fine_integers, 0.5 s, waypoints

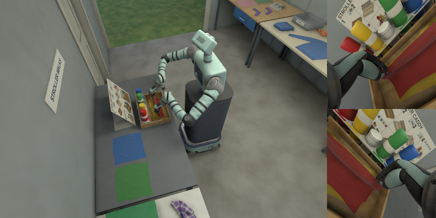R 485 -109 89, 0 0 -100, 100 2 0, 0, tips 13 40 101, 17 45 104, 4 45 104. L 481 88 83, -1 0 -100, -100 -2 1, 0, tips 14 -35 103, 19 -47 105, 4 -45 104. Base. Camera 584 1122 1356, -9 -63 -77, -97 23 -7
48550,-10853,8924,21972,22443,-46,0,1263,4049,10128,1720,4519,10433,375,4528,10368,48141,8822,8340,22441,-21897,-97,0,1447,-3527,10305,1898,-4696,10466,376,-4508,10384,0,0,0

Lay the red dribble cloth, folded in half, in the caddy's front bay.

51265,-10740,6249,21979,22445,22,0,1534,5096,9580,1644,3463,9942,382,4130,10169,50834,8989,5828,22446,-21913,-54,0,1473,-5104,9602,1718,-3503,9951,419,-4218,10276,-1,-8,0
